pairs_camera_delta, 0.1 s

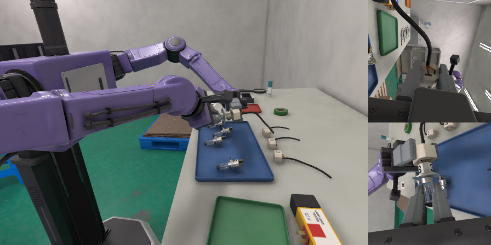R 87 -16 608, 52 20 83, 19 92 -34, 15. L 157 -29 619, -9 34 -94, -17 -93 -32, 29. Camera 382, -7 -92 -38

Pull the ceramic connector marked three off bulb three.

R: position x=-3 y=+2 z=+0 rotation rx=-0.2 ry=-0.4 rz=+0.2 grip=-15 | L: position x=+8 y=+0 z=+0 rotation rx=+1.2 ry=+7.4 rz=+2.8 grip=-28
